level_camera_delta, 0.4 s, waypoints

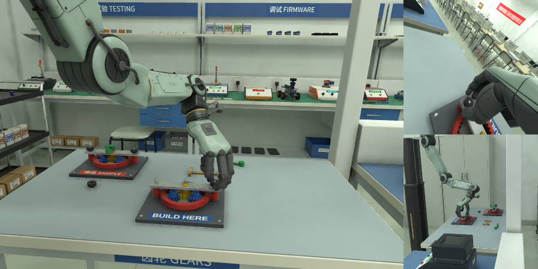R 43 339 705, 0 100 0, 48 0 -87, 31, tips 20 31 149, 31 81 150, 8 81 150, -13 48 80. Base. Camera 415, 0 29 96, 100 -2 0

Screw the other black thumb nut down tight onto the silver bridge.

R486482503500495500499t500500500i500501500m500500500r500500500 B500500500
